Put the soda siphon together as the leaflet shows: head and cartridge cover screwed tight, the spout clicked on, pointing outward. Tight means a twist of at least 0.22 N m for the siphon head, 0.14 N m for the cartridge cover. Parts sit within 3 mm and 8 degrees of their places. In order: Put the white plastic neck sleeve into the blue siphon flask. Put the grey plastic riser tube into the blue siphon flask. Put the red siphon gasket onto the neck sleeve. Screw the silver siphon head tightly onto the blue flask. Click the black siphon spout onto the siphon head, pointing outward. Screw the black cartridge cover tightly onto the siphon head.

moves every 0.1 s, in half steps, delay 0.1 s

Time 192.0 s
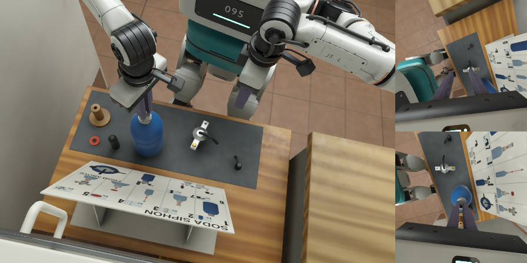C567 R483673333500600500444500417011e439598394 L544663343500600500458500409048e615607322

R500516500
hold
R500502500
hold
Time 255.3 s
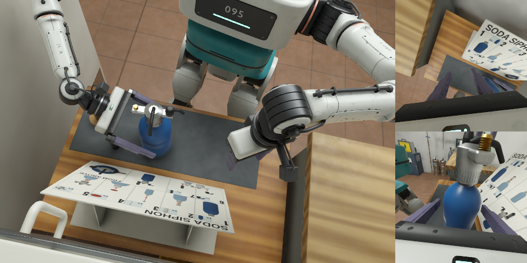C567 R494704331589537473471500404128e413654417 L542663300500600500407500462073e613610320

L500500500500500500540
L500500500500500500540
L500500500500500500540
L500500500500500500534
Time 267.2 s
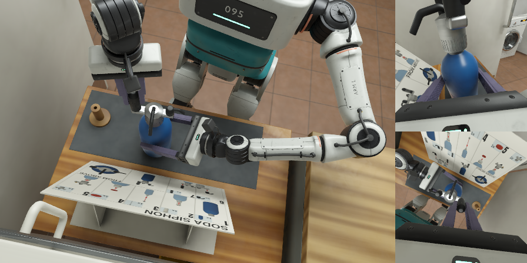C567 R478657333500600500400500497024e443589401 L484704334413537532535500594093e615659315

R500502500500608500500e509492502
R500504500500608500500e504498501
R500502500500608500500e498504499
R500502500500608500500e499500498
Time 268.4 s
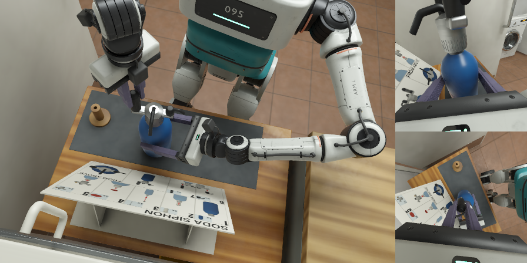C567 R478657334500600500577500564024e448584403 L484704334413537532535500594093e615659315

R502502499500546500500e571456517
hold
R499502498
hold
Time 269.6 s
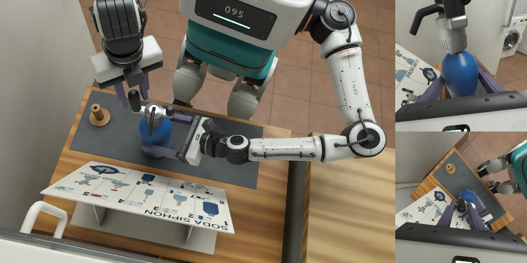C567 R478658334500600500585500552038e458577405 L484704334413538532535500594093e615659315

R499500498500406500500
R499500498500400500500
R500498500500398500500
R498500501500398500500
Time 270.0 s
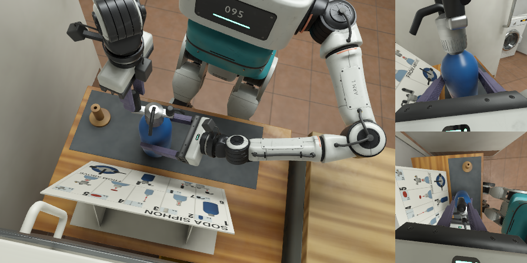C567 R478657334500600500529500596038e447585402 L484704334413538533535500594093e615659315

R500500500500398500500
R500500500500398500500
R500500500500398500500
R500502500500398500500e485522491
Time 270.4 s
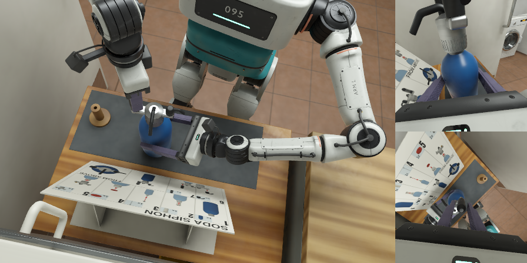C567 R478657334500600500452500588038e441591399 L484704334413538533535500594093e615659315

R501502502500398500500e490514494
R501500502500398500500
R500500500500398500500e489518490
R500500500500398500500
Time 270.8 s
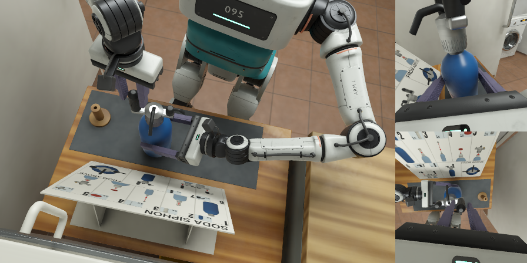C567 R478657334500600500407500537038e438596398 L484704334413538533535500594093e615659315

R502500499500398500500
R500500500502398499500
R500500500502398499500e491520490
R500500500500398500500
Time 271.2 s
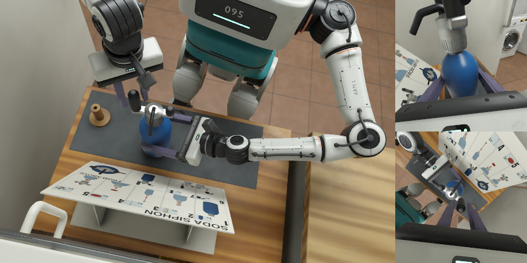C567 R478657334500600500413500451038e436601395 L484704334413538533535500594093e615659315

R501500502500398500500
R500500500500398500500e494518491
R500500500500398500500
R500500500500398500500
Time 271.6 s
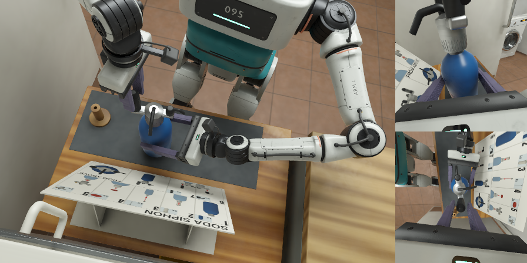C567 R478657334500600500474500404038e434605393 L484704334413538533535500594093e615659315

R500500500500398500500e496516491
R500500500500398500500
R501500502500398500500
R500500500500398500500e502500499
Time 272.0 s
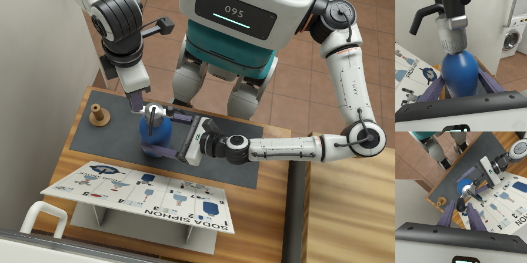C567 R478657334500600499550499413038e433609391 L484704334413537533535500594093e615659315

R500500500501398502500
R502498499501398502500e501500498
R500502500502398499500
R500500500500396500500e498510494
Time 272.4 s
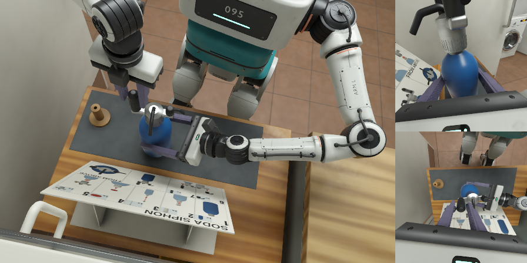C567 R478657333500600500597500475038e433610391 L484704334413537533535500594093e615659315

R500500500500398500500
R500500500500408500500
R500500500500424500500
R500500500500452500500
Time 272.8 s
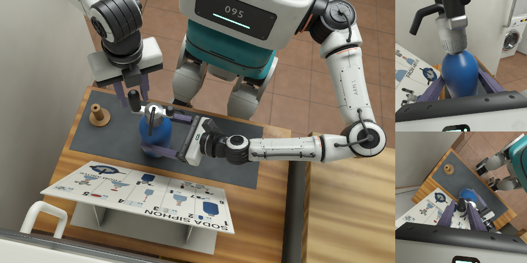C567 R478657334500600500589499546038e432613389 L484704334413537533535500594093e615659315

hold
hold
R501500502501500502462
hold
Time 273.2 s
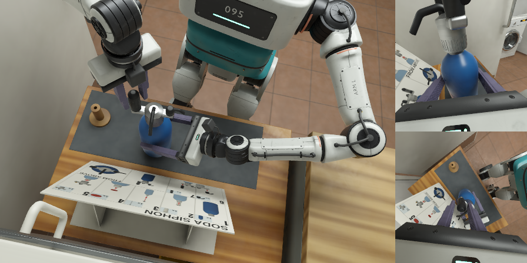C567 R478657334500600500581500558038e432615388 L484704334413537533535500594093e615659315

hold
hold
hold
hold
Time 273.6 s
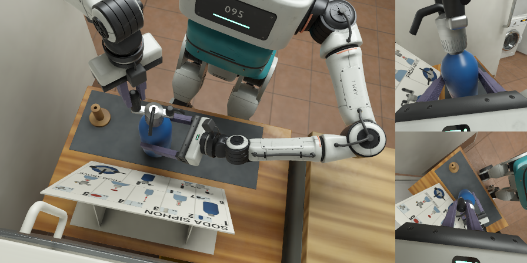C567 R478657334500600500581500558025e432614388 L484704334413538533535500594093e615659315

R500500500499502498500e499494504
R500502500499526498500e500490506
R500502500500556500500
R500502500500578500500
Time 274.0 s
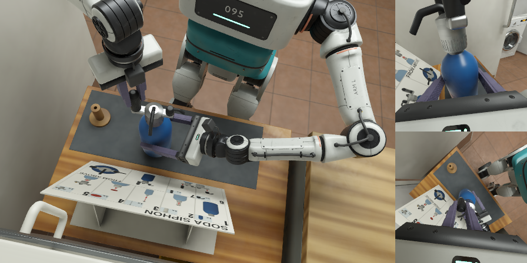C567 R478657334500600500589500546024e432613389 L484704334413537532535500594093e615659315

R500502500500594500500
R500502500500602500500e503480512
R500502500498602501500
R500502500498602501500
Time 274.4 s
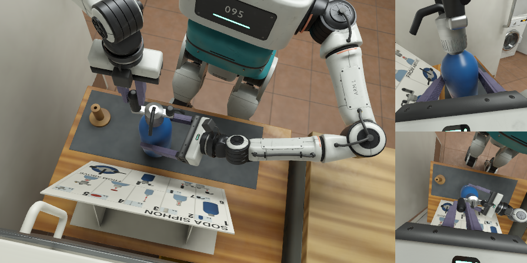C567 R478657334500600500597500475024e433610390 L484704334413537532535500594093e615659315

R499502498500602500500
R499502498500602500500e505480511
R500502500498602501500
R500502500498602501500
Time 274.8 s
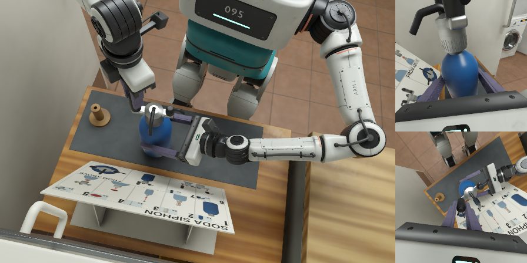C567 R478657334500600500551500414024e434606392 L484704334413537533535500594093e615659315

R499502498500602500500
R499502498501604502500e511476510
R500502500501604502500
R500502500501602502500
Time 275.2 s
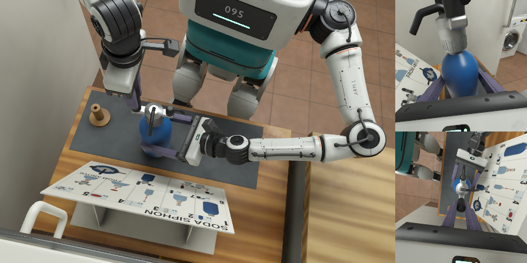C567 R478657334501600500474500403024e435602395 L484704334413537533535500594093e615659315

R500502500501602502500e513476511
R500502500501602502500
R500502500501602502500
R500502500501602502500e517474508
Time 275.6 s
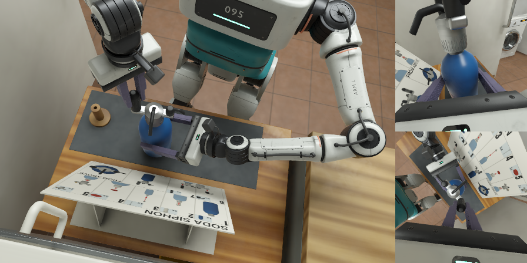C567 R478658334500600500413500450024e437597397 L484704334413537533535500594093e615659315

R500502500500602500500
R500502500500602500500
R500502500502602501500e523474508
R500502500502602499500
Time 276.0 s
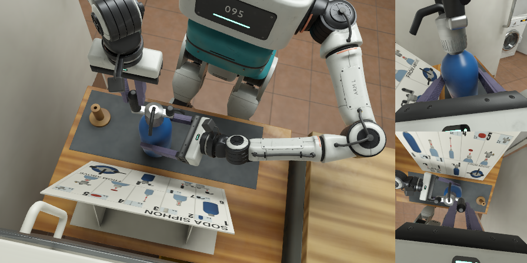C567 R478658334500600500404500527024e440592400 L484704334413538533535500594093e615659315

R500502500500602500500
R500502500502602499500e518484504
R500502500502604499500e513490501
R500502500500604500500e504498499
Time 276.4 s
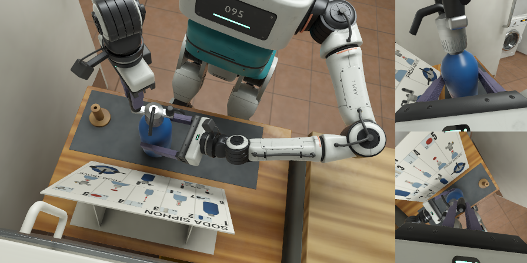C567 R478658334500600500451500587024e445587402 L484704334413538533535500594093e615659315

R500502500500602500500e499502498
R500502500500602500500e502500499
R500502500500602500500
R500502500499602498500
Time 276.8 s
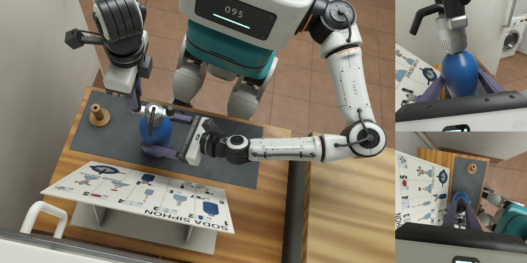C567 R478658334500600500529500596024e446586402 L484704334413538533535500594093e615659315

R500502500500602500500
R502502499500592500500
R502502499500576500500e559460513
R500502500499546498500e564460514
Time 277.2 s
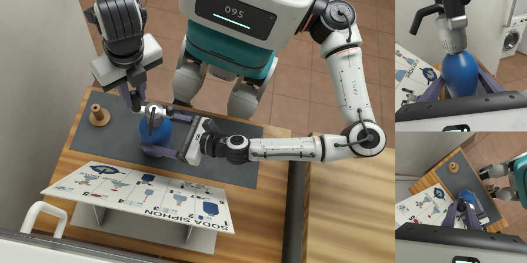C567 R478658334500600500585500552024e452582404 L484704334413538532535500594093e615659315

R500502500500518500500
hold
hold
R500502500500498500514
hold
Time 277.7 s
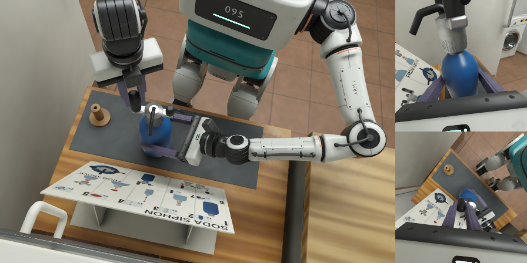C567 R478658334500600500592500539024e460576405 L484704334413538532535500594093e615659315

hold
hold
hold
hold
R502498499500488500500
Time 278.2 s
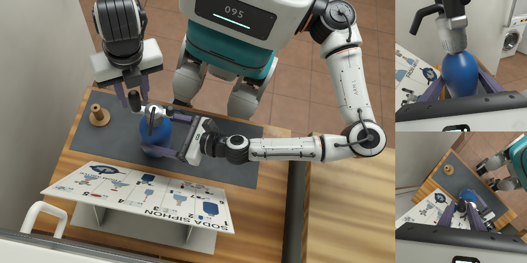C567 R478658334500600500592500539038e460576405 L484704334413538532535500594093e615659315

R502498499500460500500e465518495
R500498500500432500500e446530490
R498500501500412500500e441540487
R500500500500402500500
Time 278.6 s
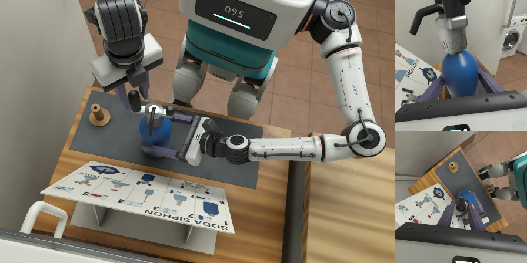C567 R478658334500600500581500558038e454580404 L484704334413538533535500594093e615659315

R500500500500398500500
R500500500500398500500
R500500500500398500500
R500500500500398500500
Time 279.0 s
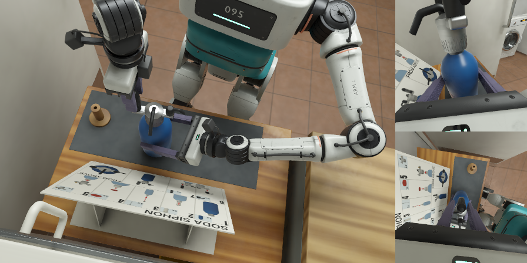C567 R478658334500600500509500600038e445587401 L484704334413538533535500594093e615659315

R500500500500398500500
R500500500500398500500e483522490
R500500500500398500500
R501500502502398499500e490516492
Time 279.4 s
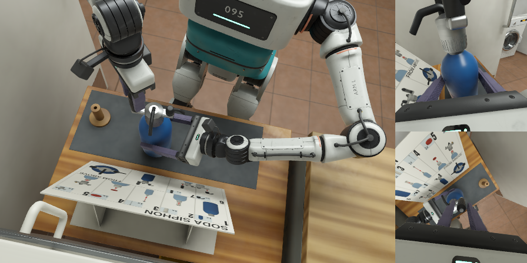C567 R478658333500600500436500577038e440593399 L484704334413538533535500594093e615659315

R500502500500398500500
R500500500500398500500e490516492
R500500500500398500500
R500500500500398500500
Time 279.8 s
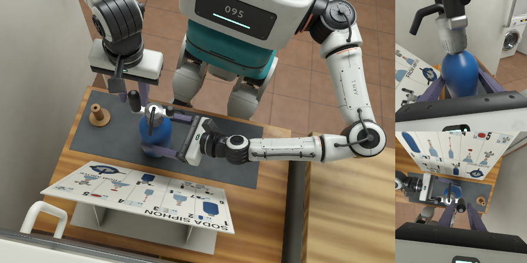C567 R478658334500600500400500508038e437597397 L484704334413538533535500594093e615659315

R500502500500398500500
R500500500500398500500e494518491
R500500500500398500500
R500500500500398500500
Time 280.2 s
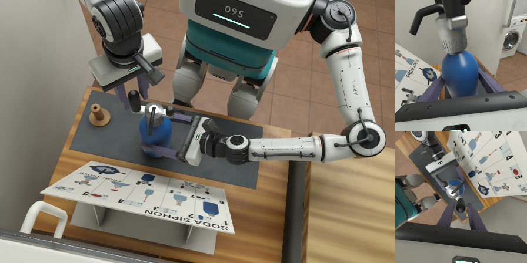C567 R478658334500600500424500435038e435602395 L484704334413538533535500594093e615659315

R500500500502398499500
R500500500502398499500e496516491
R502500499500398500500
R500500500500398500500
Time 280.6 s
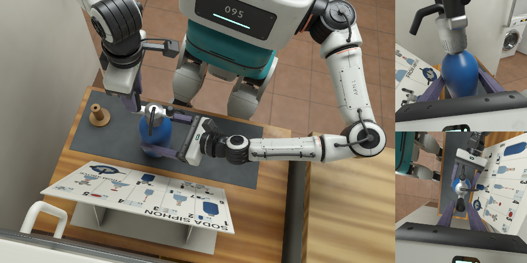C567 R478658334500600500493500400038e433607392 L484704334413538533535500594093e615659315

R501500502500398500500
R500500500500398500500e499508496
R500500500500398500500e502494501
R500500500500398500500
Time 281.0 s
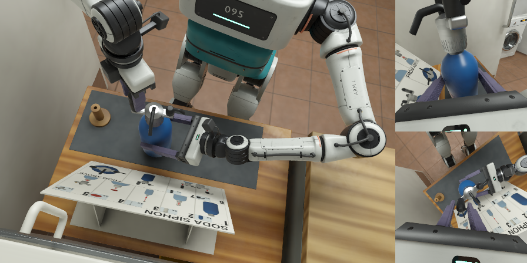C567 R478658334500600500566500425038e433610391 L484704334413538533535500594093e615659315

R500500500500398500500e499504498
R500500500500398500500
R501500502500398500500e498510494
R500502500501402502500
